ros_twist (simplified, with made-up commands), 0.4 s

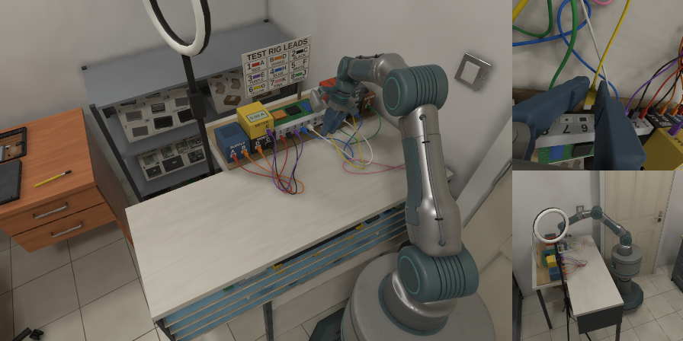R 643 -143 70, 2 29 -96, 3 96 30, 15. Base. Camera -95 472 873, 63 -27 -73, -45 -89 -6

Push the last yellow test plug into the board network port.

twist: {linear: {x: 0.023, y: 0.002, z: -0.015}, angular: {x: 0.00, y: -0.01, z: -0.01}}
gripper: {position: 0.000}
cmd_vel: {linear: {x: 0.000, y: 0.000}, angular: {z: 0.000}}
